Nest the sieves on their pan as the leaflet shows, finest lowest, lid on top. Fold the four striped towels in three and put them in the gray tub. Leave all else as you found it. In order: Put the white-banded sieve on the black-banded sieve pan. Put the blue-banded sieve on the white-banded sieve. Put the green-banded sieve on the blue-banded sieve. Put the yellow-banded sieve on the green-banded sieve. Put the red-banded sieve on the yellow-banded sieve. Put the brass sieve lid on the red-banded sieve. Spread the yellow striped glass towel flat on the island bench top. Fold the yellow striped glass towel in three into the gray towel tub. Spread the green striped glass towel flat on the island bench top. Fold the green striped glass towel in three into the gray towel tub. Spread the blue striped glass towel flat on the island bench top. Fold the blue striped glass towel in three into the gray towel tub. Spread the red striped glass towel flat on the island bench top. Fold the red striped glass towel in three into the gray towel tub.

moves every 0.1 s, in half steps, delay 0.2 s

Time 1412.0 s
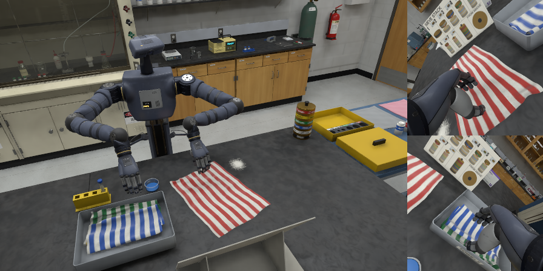C532 R423685459503600494544494410052t515513625i521580626m504581625r488581622l472583609e341642525 L485702506500600499459501591052t515487624i521420626m504420626r488420622l472417609e537656582

R577530538504488500500 L553504514500496500500
R575532538502488502500 L551504514500496500500
R575534538502486502500 L551506516500496500500
R573536538502486500500e556526504 L551508516500496500500
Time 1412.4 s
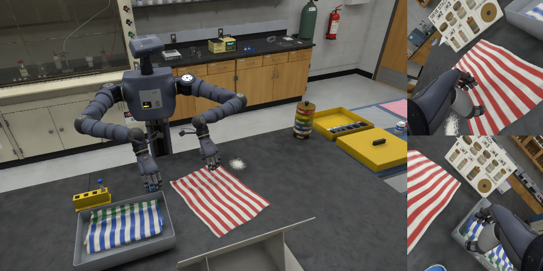C532 R441691468502600497552497415052t515513625i521580626m504581625r488581622l472583609e353644523 L497702510500600500456500590052t515487624i521420626m504420626r488420622l472417609e543653591

R573538538502488500500 L549508514500496500500
R572536535502488500500 L547506512500496500500
R566532533502490502500 L545506511500496500500
R548524526500492502500 L535504511500496500500
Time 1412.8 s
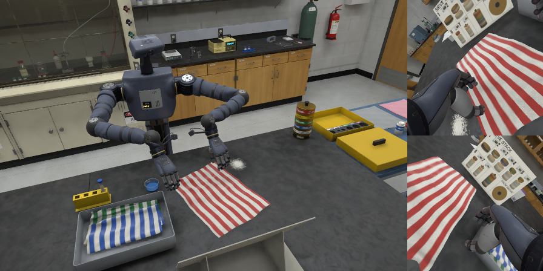C532 R457699476501600499561499421052t515513625i521580626m504581625r488581622l472583609e366649524 L508703513500600500454500589052t515487624i521420626m504420626r488420622l472417609e546652600

R531514516500494500500 L521502508
R514506507 L508500503
hold
hold
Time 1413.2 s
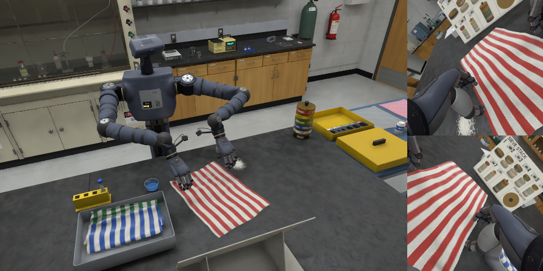C532 R468704482499600500565500424052t515513625i521580626m504581625r488581622l472583609e376651526 L516704515500600500451500587052t515487624i521420626m504420626r488420622l472417609e548651605

hold
R500508498 L500508498
R502518496 L500518498
R505532492 L502532496
